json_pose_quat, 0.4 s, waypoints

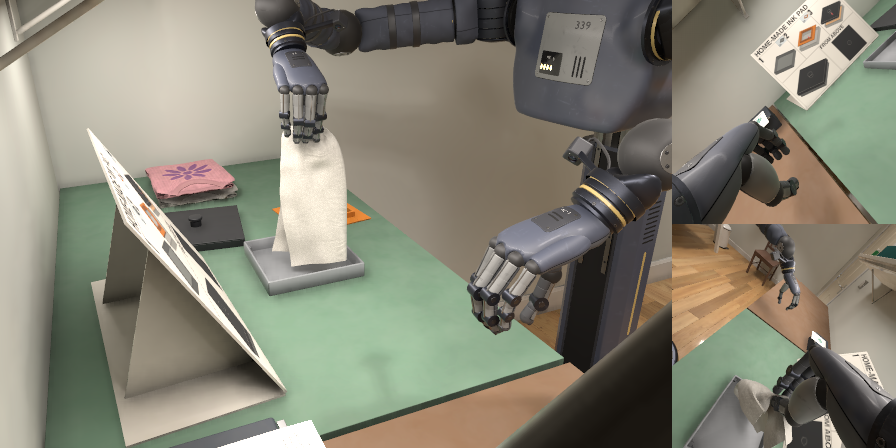R 581 -104 237, 1 3 -100, 16 99 3, 0, tips 16 30 124, 21 44 123, 4 43 124, -13 47 121, -28 49 109. L 576 328 131, 16 -6 -99, -93 34 -17, 35, tips 15 -22 124, 21 -72 126, 4 -72 125, -13 -73 122, -28 -74 109. Camera 1016 710 483, -46 -79 -40, -86 51 -2
{"right": {"position": [0.581, -0.104, 0.237], "rotation": [0.002, 0.078, 0.997, 0.015], "gripper": 0.000, "thumb": [0.016, 0.030, 0.124], "index": [0.021, 0.044, 0.123], "middle": [0.004, 0.043, 0.124], "ring": [-0.013, 0.047, 0.121], "little": [-0.028, 0.049, 0.109]}, "left": {"position": [0.576, 0.328, 0.131], "rotation": [0.050, -0.572, 0.816, -0.070], "gripper": 0.035, "thumb": [0.015, -0.022, 0.124], "index": [0.021, -0.072, 0.126], "middle": [0.004, -0.072, 0.125], "ring": [-0.013, -0.073, 0.122], "little": [-0.028, -0.074, 0.109]}}

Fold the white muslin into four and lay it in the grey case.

{"right": {"position": [0.586, -0.170, 0.249], "rotation": [0.000, 0.079, 0.997, 0.006], "thumb": [0.017, 0.045, 0.119], "index": [0.019, 0.036, 0.120], "middle": [0.005, 0.041, 0.122]}, "left": {"index": [0.021, -0.072, 0.125], "little": [-0.028, -0.075, 0.109]}}
